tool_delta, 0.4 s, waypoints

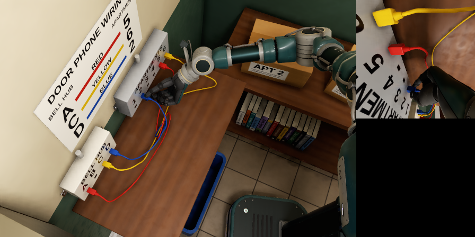R -108 1004 531, -93 7 -36, 9 99 -5, 0, tips 15 38 124, 17 60 127, 7 45 62, -10 43 56, -22 42 51. Base. Camera 1112, -1 91 41, 100 1 0

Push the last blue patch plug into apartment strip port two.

R498499498500500500503t500498500i500503500m500500500r500500500l500500500 B500500500
